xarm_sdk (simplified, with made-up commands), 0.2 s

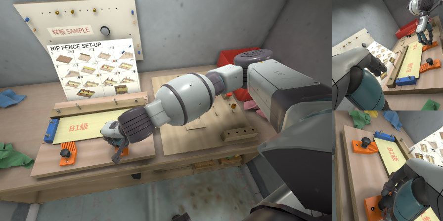R 452 23 85, 0 1 -100, 85 53 0, 21, tips 16 37 153, 35 78 154, 9 79 155. L 636 511 241, 9 -33 -94, -22 91 -35, 119, tips 21 14 152, 30 -130 154, 6 -130 154. Base. Head -27 54. Camera 144 -34 653, 53 -27 -81, -46 -89 0
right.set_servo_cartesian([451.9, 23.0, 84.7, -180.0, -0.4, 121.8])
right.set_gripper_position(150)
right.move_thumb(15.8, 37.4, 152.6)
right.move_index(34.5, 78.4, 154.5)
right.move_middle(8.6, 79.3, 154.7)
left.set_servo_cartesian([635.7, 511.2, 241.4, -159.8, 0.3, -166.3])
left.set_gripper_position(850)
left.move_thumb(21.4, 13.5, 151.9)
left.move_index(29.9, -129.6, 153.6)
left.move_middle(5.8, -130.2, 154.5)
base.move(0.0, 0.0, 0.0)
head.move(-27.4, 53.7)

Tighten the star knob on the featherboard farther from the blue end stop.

right.set_servo_cartesian([452.8, 23.9, 85.8, -180.1, 0.2, 99.1])
right.set_gripper_position(35)
right.move_thumb(25.3, 52.8, 148.7)
right.move_index(32.4, 70.9, 152.2)
right.move_middle(8.4, 71.0, 151.6)
left.set_servo_cartesian([635.9, 511.3, 241.0, -159.8, 0.3, -166.3])
left.move_middle(5.8, -130.1, 154.5)
head.move(-27.3, 53.7)
